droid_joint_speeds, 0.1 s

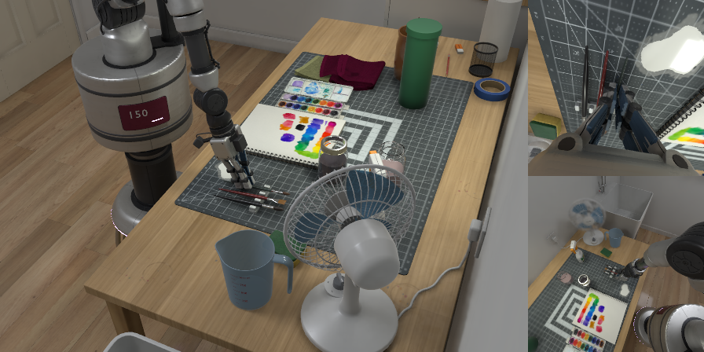R joints -20 53 113 104 8 -127, 480 202 35, 21 22 -95, -70 71 1, 6. Torso joints 62. Camera 1621 -114 1032, -73 24 -64, 34 94 -4

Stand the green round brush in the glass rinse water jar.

[0.00, -0.23, 0.08, -1.16, -0.01, 1.17, 1.00, 0.000]
